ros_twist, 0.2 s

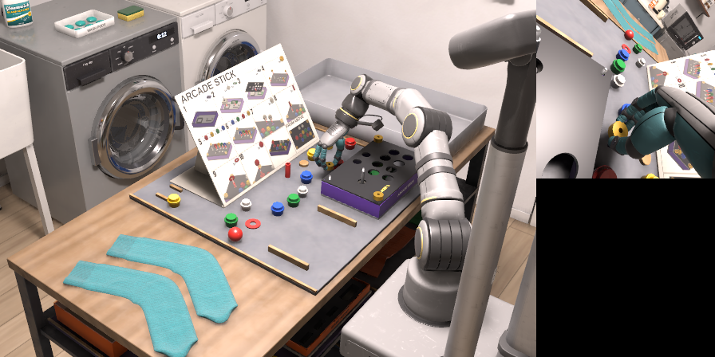R 491 -248 55, 0 0 -100, 41 91 0, 18, tips 13 23 104, 17 54 106, 3 53 105. Base. Camera -305 1063 1023, 50 -66 -55, -79 -61 1

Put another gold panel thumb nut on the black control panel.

twist: {linear: {x: -0.068, y: 0.099, z: 0.164}, angular: {x: 0.00, y: -0.01, z: 0.38}}
gripper: {position: 0.004}
thumb: {thumb_x: 0.000, thumb_y: 0.000, thumb_z: 0.000}
index: {index_x: 0.000, index_y: 0.000, index_z: 0.000}
middle: {middle_x: 0.000, middle_y: 0.000, middle_z: 0.000}
cmd_vel: {linear: {x: 0.000, y: 0.000}, angular: {z: 0.00}}
